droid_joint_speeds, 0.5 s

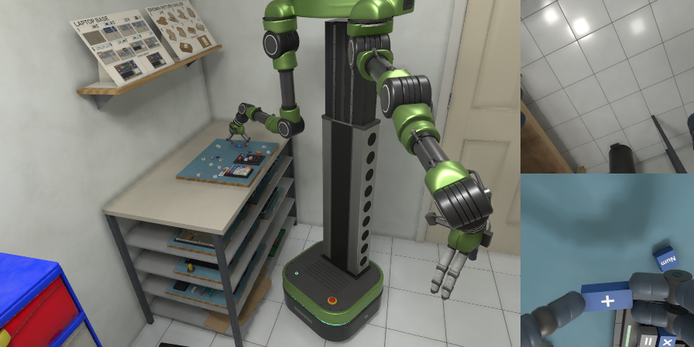R joints 90 -11 108 27 -66 137, 129 -588 60, 0 -1 -100, -63 77 -1, 31, tips 0 -24 129, 12 24 130, -12 24 130. L joints 50 78 3 -31 -107 -52, 468 760 295, 0 0 -100, -100 0 0, 126, tips 0 75 145, 12 -74 147, -12 -74 147. Torso joints 771. Base. Camera 1117 954 906, -51 -70 -49, -77 63 -10

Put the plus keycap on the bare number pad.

[-0.01, -0.39, 0.25, -0.12, 0.22, 0.19, 0.87, 0.000, 0.000, 0.000, 0.000, 0.000, 0.000, 0.000, 0.000, 0.000, 0.00, 0.02, -0.05, 0.00, 0.02, 0.02, 0.00, 0.000, 0.000, 0.000, 0.000, 0.000, 0.000, 0.000, 0.000, 0.000, 0.000, 0.000, 0.000, 0.000]
